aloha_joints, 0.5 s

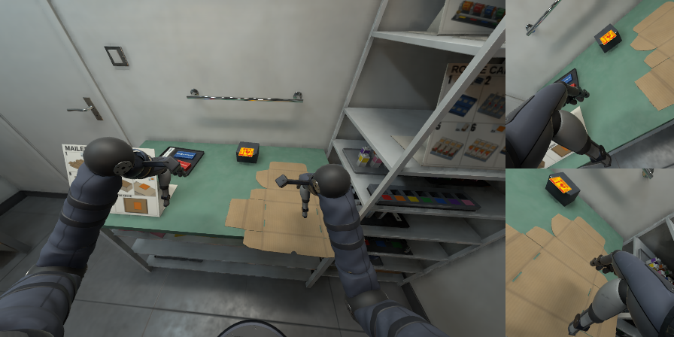R joints 28 6 -22 123 1 -113 21, 502 -127 986, -1 -4 -100, 100 0 -1, 96, tips 15 -12 123, 21 106 124, 4 106 125, -13 107 122, -28 104 102. L joints 31 42 -8 133 44 -111 34, 460 276 1053, -1 0 -100, -100 0 1, 96, tips 15 12 123, 21 -106 124, 4 -106 125, -13 -107 122, -28 -104 102. Torso joints 722. Base. Head 5 42. Camera 133 11 1441, 74 6 -67, 9 -100 0
[0.540, 0.731, -0.135, 2.313, 0.765, -1.942, 0.597, 1.00, 0.015, 0.012, 0.123, 0.021, -0.106, 0.124, 0.004, -0.106, 0.125, -0.013, -0.107, 0.122, -0.028, -0.104, 0.102, 0.484, 0.109, -0.375, 2.143, 0.021, -1.966, 0.374, 1.00, 0.015, -0.012, 0.123, 0.021, 0.106, 0.124, 0.004, 0.106, 0.125, -0.013, 0.107, 0.122, -0.028, 0.104, 0.102, 0.722, 0.000, 0.000, 0.000, 0.085, 0.730]

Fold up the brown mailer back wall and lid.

[0.640, 0.537, -0.618, 2.025, 0.462, -1.703, 0.730, 1.00, 0.015, 0.012, 0.123, 0.021, -0.106, 0.124, 0.004, -0.106, 0.125, -0.013, -0.107, 0.122, -0.028, -0.104, 0.102, 0.437, 0.401, -0.336, 1.955, 0.116, -1.727, 0.277, 1.00, 0.015, -0.012, 0.123, 0.021, 0.106, 0.124, 0.004, 0.106, 0.125, -0.013, 0.107, 0.122, -0.028, 0.104, 0.102, 0.722, 0.000, 0.000, 0.000, 0.085, 0.730]
